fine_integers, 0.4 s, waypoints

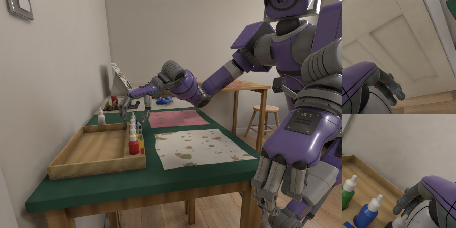R 632 -112 70, 31 3 -95, 95 3 31, 42, tips 15 19 124, 24 75 126, 6 76 125, -10 41 63. L 450 344 52, 0 0 -100, -94 -34 0, 43, tips 15 -18 124, 24 -76 125, 6 -76 125, -10 -41 66. Base. Camera 677 544 259, -26 -93 -26, -96 28 -3
63153,-11191,7000,20273,20988,3506,4176,1503,1874,12438,2422,7547,12554,621,7553,12546,-981,4066,6331,45049,34448,5228,-25735,17971,11,4320,1492,-1802,12449,2416,-7621,12548,591,-7621,12550,-1008,-4053,6551,0,0,0

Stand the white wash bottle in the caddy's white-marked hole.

64528,-12780,11976,20607,21044,3136,4324,1513,1777,12437,2419,7602,12551,617,7610,12542,-982,4036,6571,45023,34456,5252,-25734,17970,9,4293,1505,-1782,12450,2413,-7624,12546,588,-7624,12546,-1007,-4046,6515,3,3,0
